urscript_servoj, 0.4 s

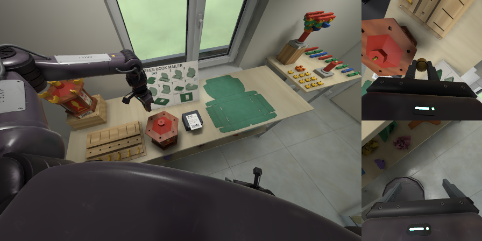R joints -60 5 10 133 -18 -52 17, 230 -260 87, 34 0 -94, 0 -100 0, 110. L joints 97 52 -114 94 -71 3 101, 491 296 212, 0 0 -100, 50 87 0, 27. Torso joints 782. Base. Camera 120 16 770, 51 11 -85, 22 -98 0
servoj([-1.0448, 0.0842, 0.1778, 2.3153, -0.3125, -0.9001, 0.3043]) # right
rq_move(0) # right
servoj([1.6890, 0.9128, -1.9963, 1.6407, -1.2328, 0.0442, 1.7680]) # left
rq_move(192) # left
set_torso([0.782])
set_base([0.000, 0.000, 0.0000])

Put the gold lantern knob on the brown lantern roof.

servoj([-1.0417, 0.0860, 0.1731, 2.3074, -0.3039, -0.8970, 0.2993]) # right
servoj([1.8660, 0.8495, -2.0316, 1.9287, -1.2832, 0.0982, 2.4552]) # left
rq_move(254) # left
set_torso([0.785])
set_base([0.000, 0.000, 0.0003])
